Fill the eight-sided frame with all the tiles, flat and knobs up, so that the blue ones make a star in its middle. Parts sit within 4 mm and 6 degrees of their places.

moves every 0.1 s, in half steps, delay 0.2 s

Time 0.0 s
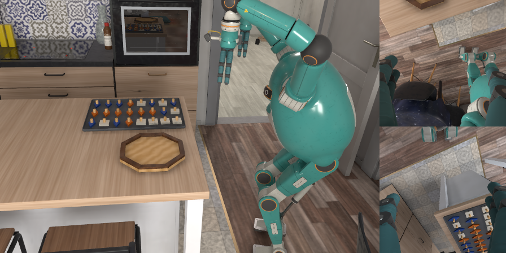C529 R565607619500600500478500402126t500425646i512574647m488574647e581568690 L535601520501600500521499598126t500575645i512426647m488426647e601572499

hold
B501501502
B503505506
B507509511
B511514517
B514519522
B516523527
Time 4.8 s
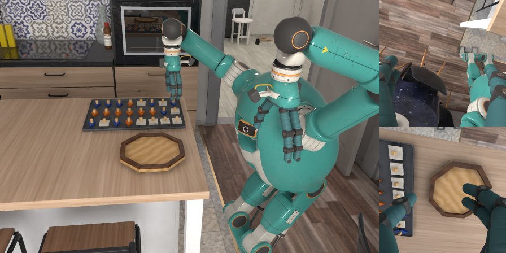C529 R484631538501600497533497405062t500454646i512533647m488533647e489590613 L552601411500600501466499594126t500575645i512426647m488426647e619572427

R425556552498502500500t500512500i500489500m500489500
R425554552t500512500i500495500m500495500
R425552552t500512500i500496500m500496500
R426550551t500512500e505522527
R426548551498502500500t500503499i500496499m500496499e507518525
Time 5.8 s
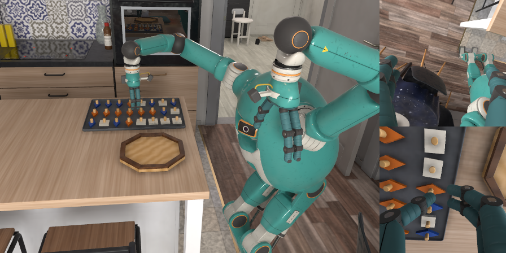C529 R443658567502600496530495405016t500482644i512514645m488514645e489606628 L552601411500600501466499594126t500575645i512426647m488426647e619572427

R477516517
R489510506
hold
hold
hold
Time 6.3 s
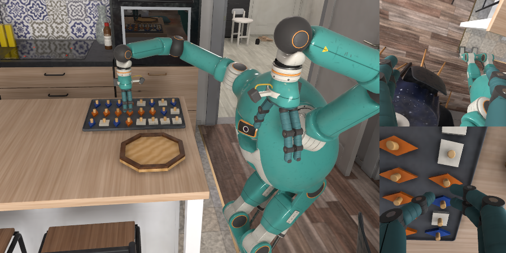C529 R437662571502600495531495405022t500480646i512519647m488519647e489608628 L552601410500600501466499594126t500575645i512426647m488426647e619572427

R502506498500502500500
R506512497
R509518494
R511520492
R509520494
R504514497
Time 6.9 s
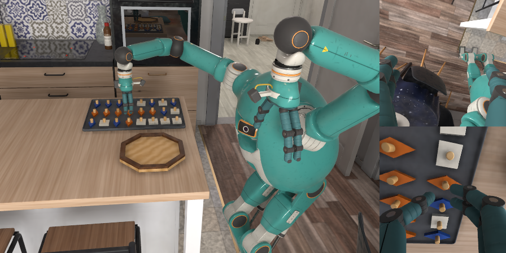C529 R439665570502600495530495405022t500480646i512519647m488519647e489609628 L552601411500600501466499594126t500575645i512426647m488426647e619572427

R502508498
hold
hold
hold
R500508500t500505500i500495500m500495500
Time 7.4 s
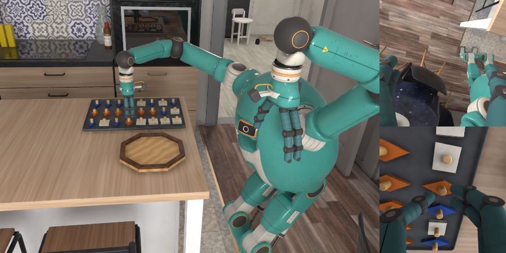C529 R440668569502600495530495405022t500480646i512519647m488519647e489610629 L552601411500600501466499594126t500575645i512426647m488426647e619572427

R500516500
R500518502500500502500t500505500i500494500m500494500
R500516500t500505500i500494500m500494500
R500514500t500505500i500494500m500494500
R500510500t500505500i500494500m500494500
Rt500501500i500494500m500499500e500496498
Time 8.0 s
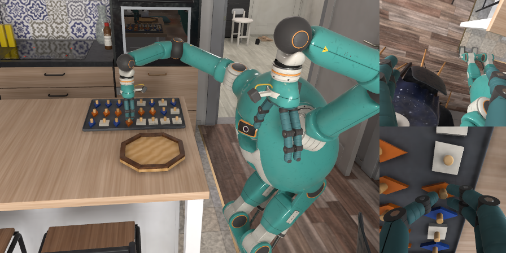C529 R440672569501600495530495405008t500486646i512512647m488512647e489611629 L552601411500600501466499594126t500575645i512426647m488426647e619572427

Rt500502499i500498499m500498499
Rt500503499m500497499
Rt500505499i500499499m500496499
R500498500
R500482500
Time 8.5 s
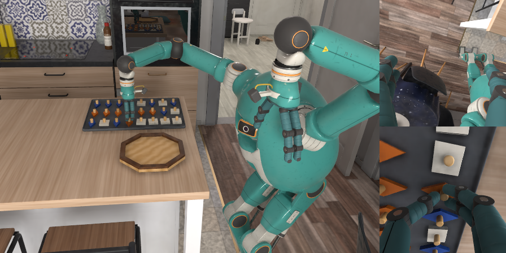C529 R440672570501600495530495405004t500488646i512508647m488510647e489611629 L552601411500600501466499594126t500575645i512426647m488426647e619572427

R500464500
R501448496
R502442487500502500500
R507458462502508500500
R512476435502514500500e484484460
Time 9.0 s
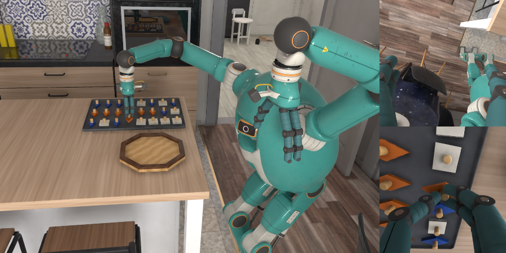C529 R440664569501600495530495405003t500489646i512509647m488510648e489608628 L552601411500600501466499594126t500575645i512426647m488426647e619572427

R516490413500518500500e477486445
R518496403500520500500e473492434
R519502398500522500500e474494428
R518500397500522500500
R519504400500522500500
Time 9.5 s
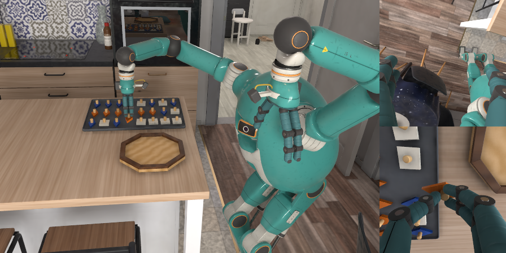C529 R444659548500600496515496401003t500489646i512509647m488510648e482605612 L552601411500600501466499594126t500575645i512426647m488426647e619572427

R516506407498520502500
R514508424498516502500
R512512445500512500500
R506510466
R501508485500502500500
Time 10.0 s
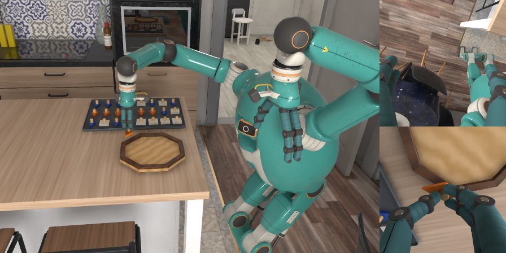C529 R448660523498600496496496400003t500489646i512509647m488510648e478606594 L552601410500600501466499594126t500575645i512426647m488426647e619572427

R501504496498502500500
hold
R500500500
hold
hold
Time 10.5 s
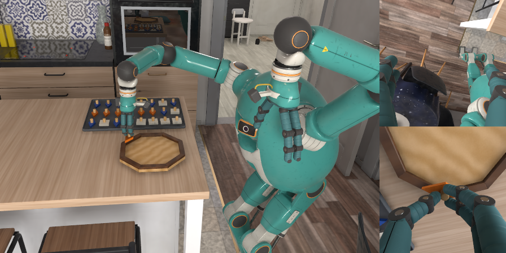C529 R449662520498600495494495400003t500489646i512509647m488510648e478606592 L552601411500600501466499594126t500575645i512426647m488426647e619572427

R500504498502498500500
R501506496
R501510496502496500500e499500494
R501514496e499502494
R501516496500498498500e497502494
R502518498500498498500
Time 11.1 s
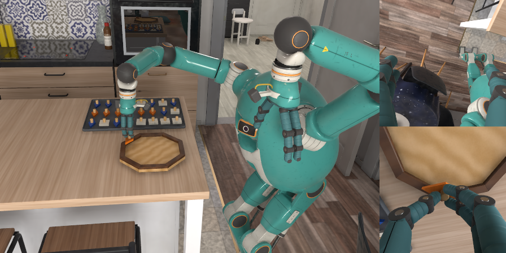C529 R449664519499600497496497400003t500489646i512509647m488510648e478607590 L552601411500600501466499594126t500575645i512426647m488426647e619572427

R500518498500498500500
R500518498
R498514500
R496510503
R496508503
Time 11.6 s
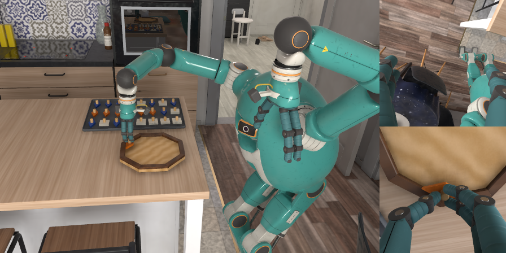C529 R449669519499600497497497400003t500489646i512509647m488510648e477609590 L552601411500600501466499594126t500575645i512426647m488426647e619572427

R498506500
hold
hold
R500504500t500502499m500497499
Rt500501500i500499500m500499500
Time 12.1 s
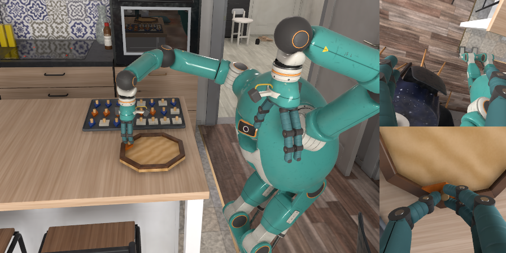C529 R448670519499600497497497400003t500489646i512509647m488509647e477609590 L552601411500600501466499594126t500575645i512426647m488426647e619572427

Rt500499500i500501500m500501500
R498500500t500498500i500503500m500503500
R498490500t500497500i500504500m500504500
R500476500t500495500i500505500m500505500
R502462502t500492499i500509499m500509499
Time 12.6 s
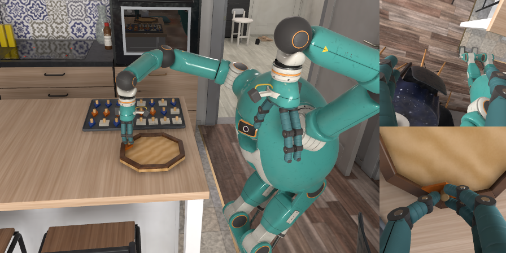C529 R448670519499600497497497400007t500487646i512511647m488512648e477609590 L552601411500600501466499594126t500575645i512426647m488426647e619572427

R502460510t500494499m500507499
R506470531i500505500
R511484555500502500500m500501500
R513492579e513490575
R516498593e522488591
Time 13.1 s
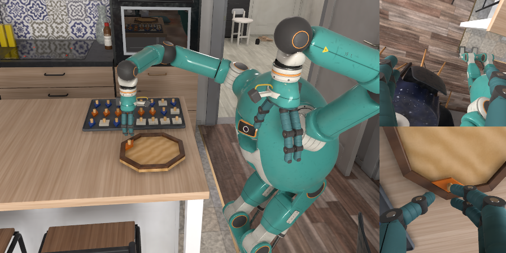C529 R450661525499600497497497400022t500480645i512519647m488519647e479606597 L552601410500600501466499594126t500575645i512426647m488426647e619572427

R519500596500502500500
R519502598
R519502598500502498500
R517500597500502498500
R517500597
